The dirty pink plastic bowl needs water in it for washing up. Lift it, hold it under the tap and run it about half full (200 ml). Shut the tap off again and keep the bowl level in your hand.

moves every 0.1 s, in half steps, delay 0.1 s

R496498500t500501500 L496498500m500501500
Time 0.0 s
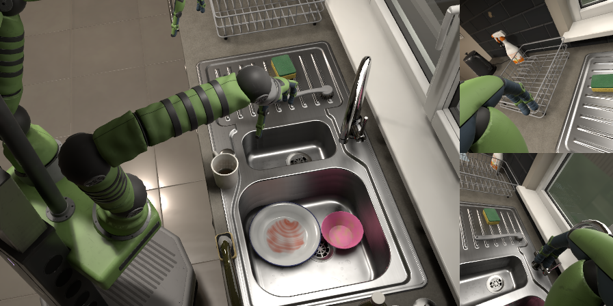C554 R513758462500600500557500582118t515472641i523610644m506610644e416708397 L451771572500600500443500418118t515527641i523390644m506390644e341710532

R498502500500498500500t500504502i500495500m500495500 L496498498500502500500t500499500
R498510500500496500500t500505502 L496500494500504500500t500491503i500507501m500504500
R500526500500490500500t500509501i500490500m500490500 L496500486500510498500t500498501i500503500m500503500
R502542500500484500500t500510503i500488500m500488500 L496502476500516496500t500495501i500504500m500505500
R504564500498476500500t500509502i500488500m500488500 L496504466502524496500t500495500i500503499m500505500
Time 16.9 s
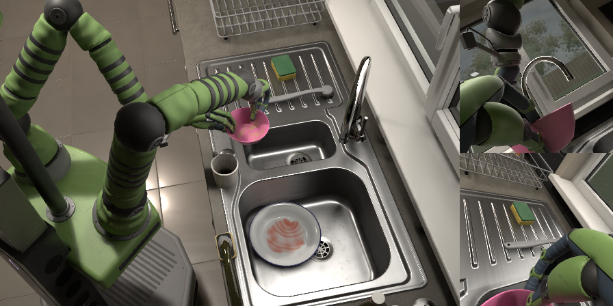C554 R502807506497600496554505584022t515521647i523558644m506558643e441708416 L482811493581558498442581500000t515467646i523452643m507451644e373728536

R498492500t500497500i501505500m500504500
R496482500t500498500
R496462500t500495500i500506500m500506500
R496438500
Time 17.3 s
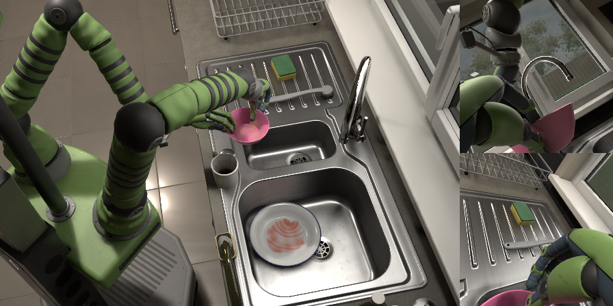C554 R502806506497600496554505584029t515519647i523563644m506563643e441708416 L482811493581558498442581500000t515467646i523452643m507451644e373728536

R498414498500502498500 L498496498t503482498
R504398498502506498500 L500492498
R510398496504510494500 L506486494
R520410494508518492500 L514480492
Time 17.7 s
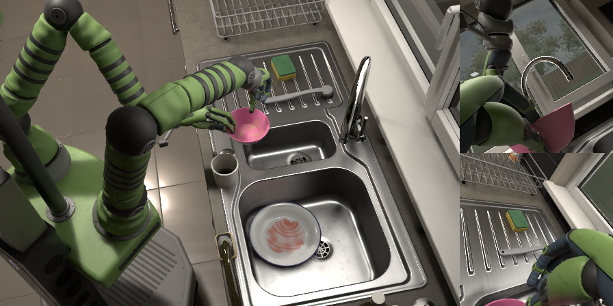C554 R503793506498600497556504583036t515515647i523566644m506566644e437707413 L482810493581558498442581500000t515467646i523452643m507452644e373728535

R532432492510524488500 L526476484
R544458490514532484500 L540474478
R550476490516538480500 L556474468
R554490490518542478500 L572476460500498498500
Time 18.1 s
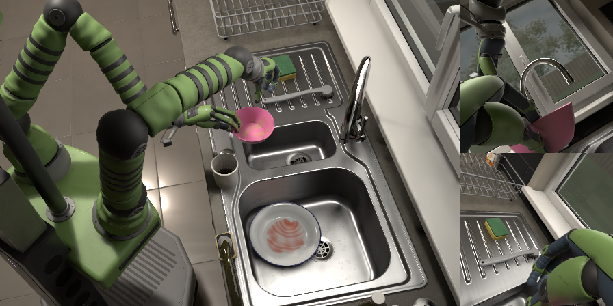C554 R508783505504600502566496575036t515515647i523566644m506566644e433706411 L486807491581558498442581500000t515467646i523452643m507452644e373728534

R556494490518544476500 L586482454500496498500
R556496490518544476500 L598490447500494496500
R562500488518542476500 L604500445500492496500
R568504486518540476500 L608506441498490494500
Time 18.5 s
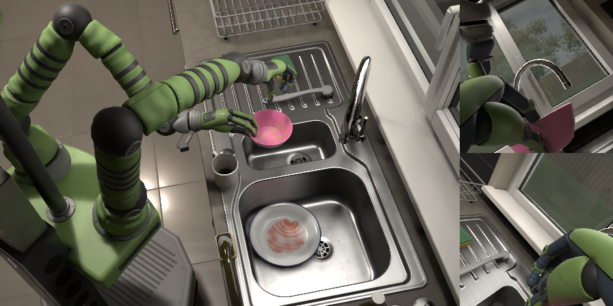C554 R518783503517598509580481557036t515515647i523566644m506566644e430706412 L500805484582558499442582499000t515467646i523452643m507452644e379731528

R580514482518538476500 L610508439498488494500
R592522479516538476500 L612510439498486494500
R606528475514536474500 L612510439500486494500
R616536471510534474500 L610510439500486492500
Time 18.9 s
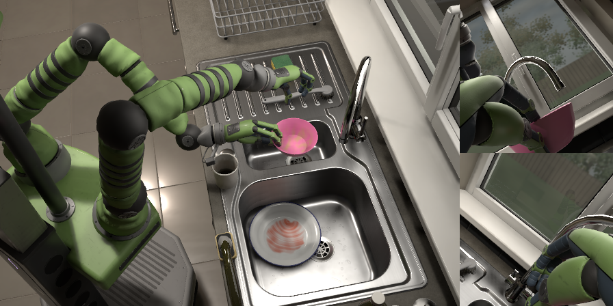C554 R532785501531594512587467537036t515515647i523566644m506566644e433705416 L518806475583556504444583495000t515467646i523452643m507452644e391740518

R616536471510532474500 L606510441500486492500
R606534473508528476500 L600508445498488492500
R586528478506522480500 L588508453498488494500i498509496m499507497
R562520484504516486500 L574504460
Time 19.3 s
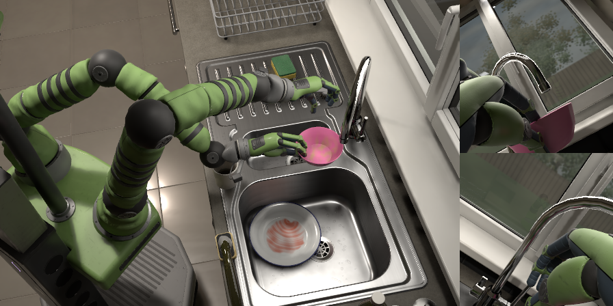C554 R550791496544589510587455521036t515515647i523566644m506566644e446709419 L535808466584553510447585491000t515467646i523452643m507452644e401752505

R540512488502510490500 L556504468500492496500
L540502478
L524500484
hold
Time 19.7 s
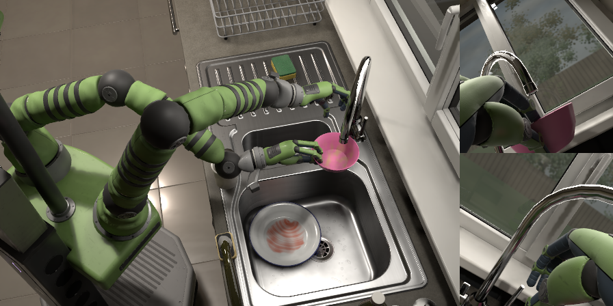C554 R558793495549587509585450515036t515515647i523566644m506566644e453711421 L544809462584552513449585488000t515467646i524452643m506451644e406763496

hold
L498498498500500498500
hold
hold
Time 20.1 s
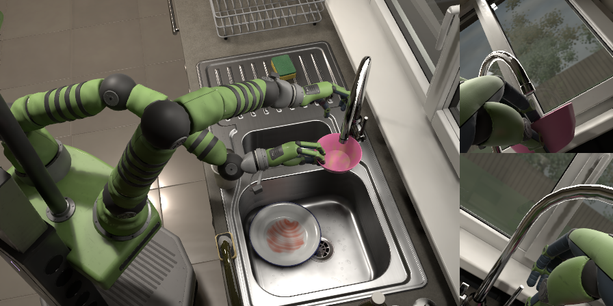C554 R558793494549587509585450515036t515515647i523566644m506566644e453712421 L545809461585552513449586488000t515467646i524452643m506451644e407765494

hold
hold
R514506502 L496496500498502500500
R536518502 L494494498
R570536504500502500500 L490492498496506500500
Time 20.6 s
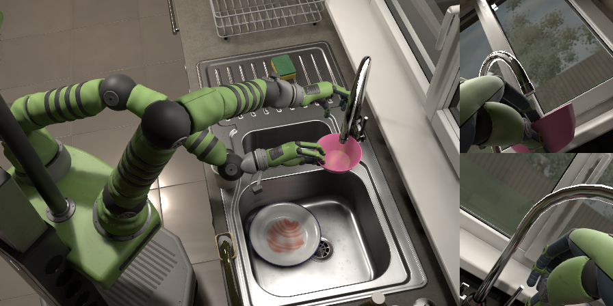C554 R558793495549587509585450515036t515515647i523566644m506566644e453712421 L545809461585551513450586488000t515467646i524452643m506451644e407765494

R594550507 L488490496496506500500
R598560507 L488490496496506500500
R590562509 L490492496496506500500
R570556506
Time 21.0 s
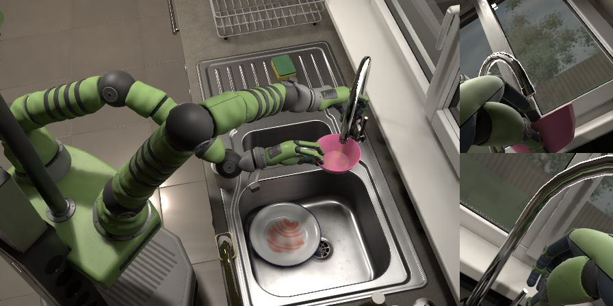C554 R572801496549587508586450515036t515515647i523566644m506566644e465718424 L544808460585552509449585488000t515467646i524452643m506451644e407763496

R550548506
R524536502
R500524498
R470512494
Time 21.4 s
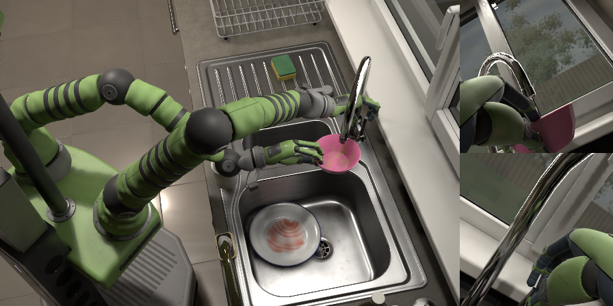C554 R580808497549587508586450515036t515515647i523566644m506566644e474725426 L544808460585552507449585488000t515467646i524452643m506451644e406762497

R448508492
R442504492
R448504492
R464502496i499494499
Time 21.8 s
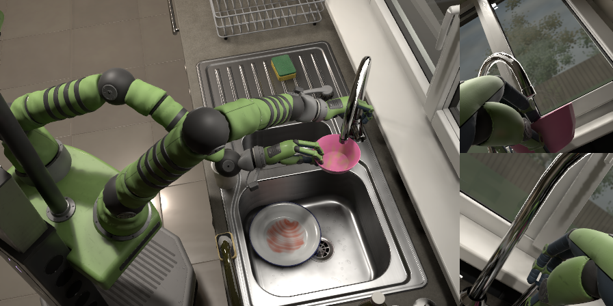C554 R574810495550586508585450515039t515515647i524570645m506568644e473723425 L544808460585552507449585488000t515467646i524452643m506451644e406762497

Rm500498500
Ri499493499
Ri499492498m501497499
R492498500 Lt501481498i497511495m499508496
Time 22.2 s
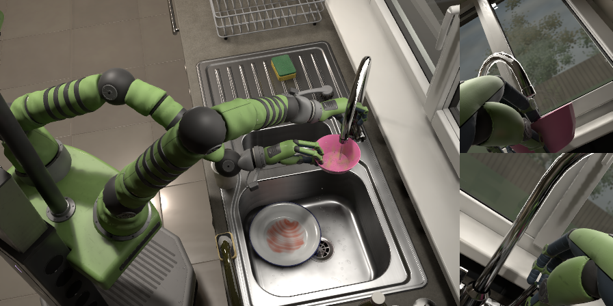C554 R572811495550586508585450515038t515515647i523569645m506567644e471722424 L544808460585552507449585488000t515467646i524452643m506451644e406762497

Ri499492498
hold
Ri499492498
hold
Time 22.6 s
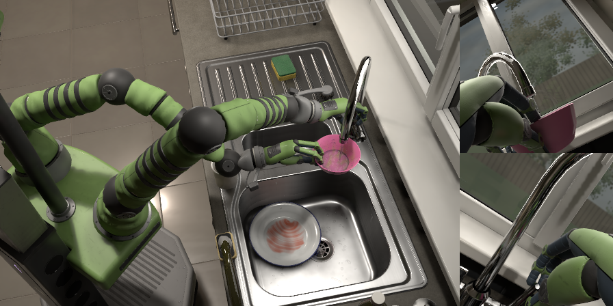C554 R572811495550586508585450515036t515515647i524567644m506566644e471722424 L544808460585552507449585488000t514467646i524453643m506451644e406762497

hold
hold
hold
hold
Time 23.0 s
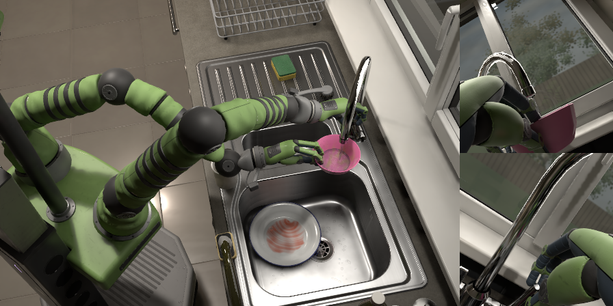C554 R572811495550586508585450515036t515515647i524566644m506566643e471722424 L544808460585552507449585488000t514467646i524453643m506451644e406762497

Ri498494498m499500500
hold
hold
Rm501500500
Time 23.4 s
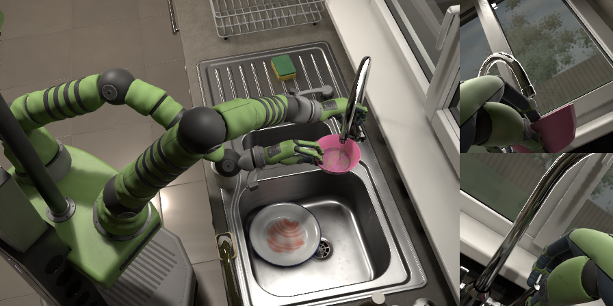C554 R571811495549587508585450515036t515515647i523566644m505566644e471722424 L544808460585552507449585488000t514467646i524453643m506451644e406762497

hold
hold
hold
Rm500501500
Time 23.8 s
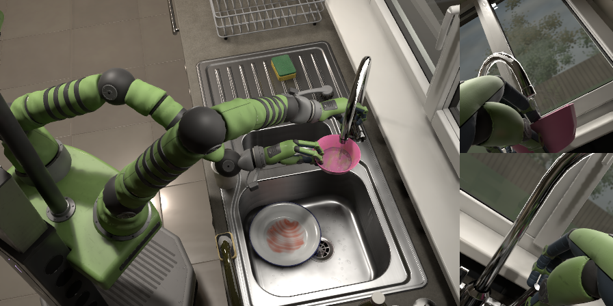C554 R571811495549587508585450515036t515515647i523566644m506566644e471722424 L544808460585552507449585488000t514467646i524453643m506451644e406762497

hold
hold
Rm500499500
hold
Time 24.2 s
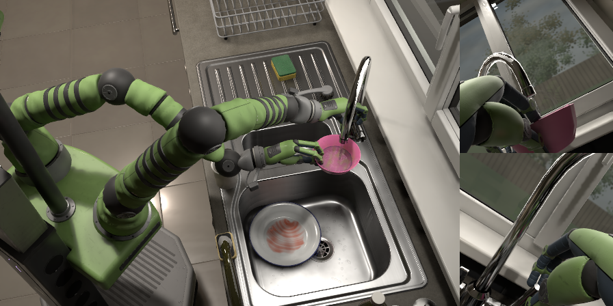C554 R571811495549587508585450515036t515515647i523566644m506567644e471722424 L544808460585552507449585488000t514467646i524453643m506451644e406762497

Ri500494499
hold
hold
Ri499495499
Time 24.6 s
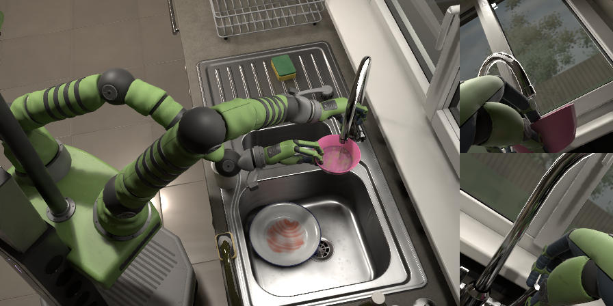C554 R571811495549587508585450515036t515515647i523565644m506567644e471722424 L544808460585552507449585488000t514467646i524453643m506451644e406762497

hold
hold
Ri499496499
Rm500499499
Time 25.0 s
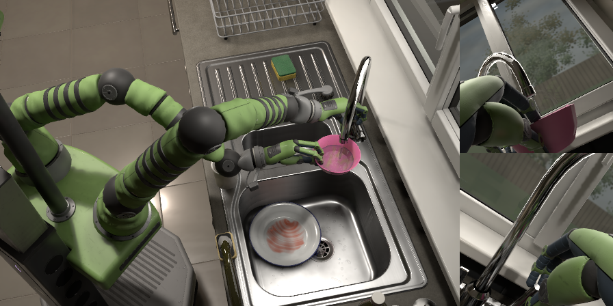C554 R571811495549587508585450515036t515515647i523565644m506567644e471722424 L544808460585552507449585488000t514467646i524453643m506451644e406762497

Rm500498499
hold
hold
hold
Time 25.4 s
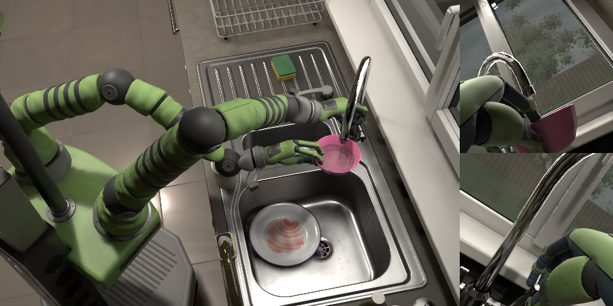C554 R571811495549587508585450515036t515515647i523566644m506567644e471722424 L544808460585552507449585488000t514467646i524453643m506451644e406762497

Ri499497499
hold
hold
hold
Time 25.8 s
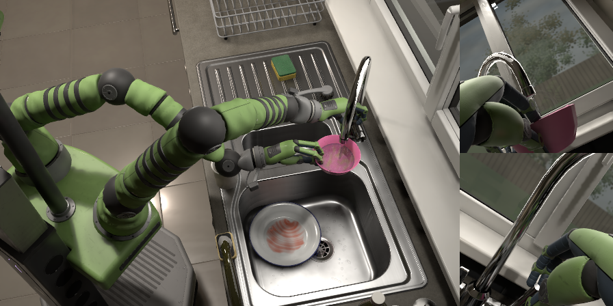C554 R571811495549587508585450515036t515515647i523566644m506567644e471722424 L544808460585552507449585488000t514467646i524453643m506451644e406762497

Ri499497498
hold
hold
hold
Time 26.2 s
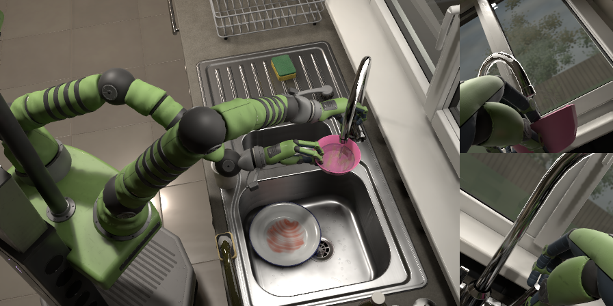C554 R571811495549587508585450515036t515515647i523566643m506567644e471722424 L544808460585552507449585488000t514467646i524453643m506451644e406762497

hold
Ri499497500
hold
hold
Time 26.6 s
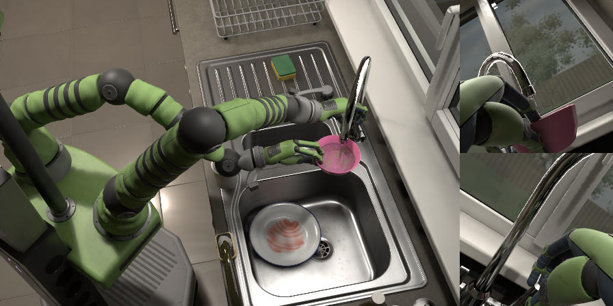C554 R571811495549587508585450515036t515515647i523566643m506567644e471722424 L544808460585552507449585488000t514467646i524453643m506451644e406762497

Ri500497499
hold
Rm500498500
hold
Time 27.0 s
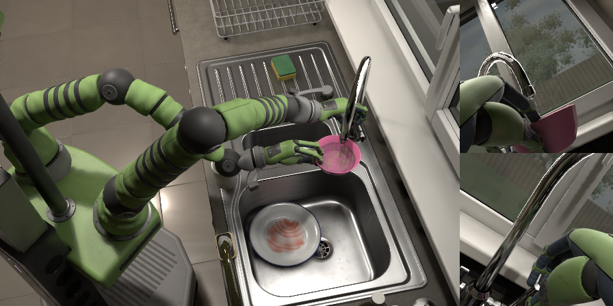C554 R571811495549587508585450515036t515515647i523566643m506567644e471722424 L544808460585552507449585488000t514467646i524453643m506451644e406762497

hold
Ri499497500
hold
hold
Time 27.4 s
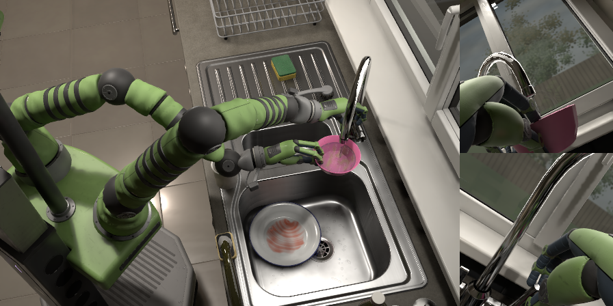C554 R571811495549587508585450515036t515515647i523566644m506566644e471722424 L544808460585552507449585488000t514467646i524453643m506451644e406762497

R504496500 L496496498500500500500
R514496502
R532494504i500497499 L496494498500500502500
R548494508m499500500 L496494500
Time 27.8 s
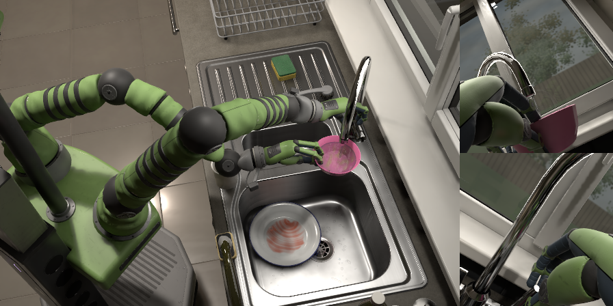C554 R573811495549587508585450515034t515515647i522564644m506565644e471722424 L544808460585552507449585488000t514467646i524453643m506451644e406762497

R560492510i500502500m500501500 L496494500502500502500
R566492512
R560490510i500503501 L496496500
R552494506m500501500 L496496500500500500500
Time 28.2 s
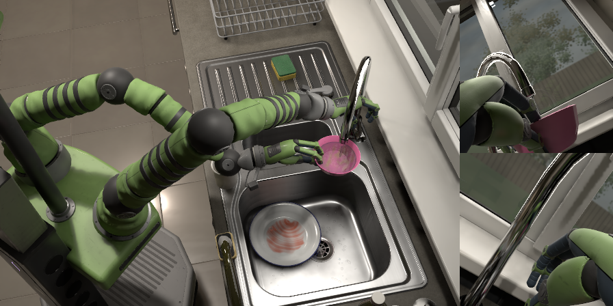C554 R581810497549587508585450515038t515513646i523565643m506566644e475725426 L543808460584554508447584488000t514467646i524453643m506451644e406762497

R536494502t500503500
R520496500t500504500
hold
Rt500507500
